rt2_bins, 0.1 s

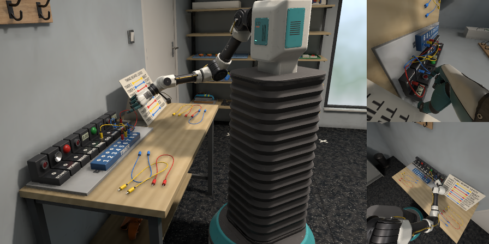R 525 -494 839, 64 -52 -57, 60 80 -4, 46, tips 15 5 124, 15 89 124, 6 44 74, -10 40 66, -22 40 59. Base. Camera 919 1011 1307, -40 -85 -34, -90 43 -3

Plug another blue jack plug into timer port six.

0 113 124 127 128 141 136 130 127 128 128 128 128 128 128 128 128 128 128 128 128 128 128 128 128 128
